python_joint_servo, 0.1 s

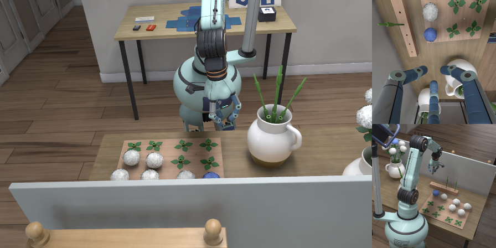R joints 20 13 106 13 51 -155, 442 -125 314, 10 11 -99, -60 80 3, 31, tips 0 -24 147, 20 12 147, -21 11 147. Torso joints 285. Base. Camera 1179 -424 930, -76 18 -63, 28 96 -6
arm.servo_j([0.350, 0.236, 1.857, 0.232, 0.884, -2.706])
arm.gripper.move(0.031)
arm.move_thumb(0.000, -0.024, 0.147)
arm.move_index(0.020, 0.012, 0.147)
arm.move_middle(-0.021, 0.011, 0.147)
torso.move(0.285)
base.move(0.000, 0.000, 0.000)

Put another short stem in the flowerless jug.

arm.servo_j([0.378, 0.366, 1.709, 0.185, 0.911, -2.702])
arm.move_index(0.020, 0.012, 0.146)
